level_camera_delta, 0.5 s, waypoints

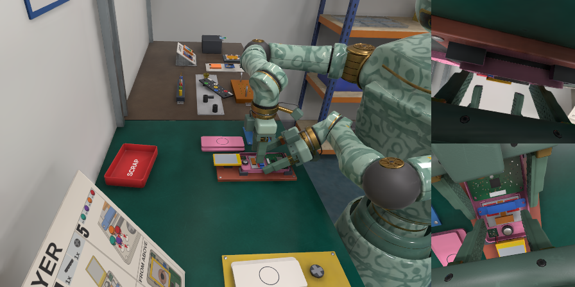R 139 485 687, 0 100 -1, 8 -1 -100, 49. L 160 509 688, -86 50 -6, 7 0 -100, 80. Base. Camera 1338, 2 56 83, 100 -4 0

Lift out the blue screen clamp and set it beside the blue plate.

R500519500500501500500 L499501500500500499490 B500500500
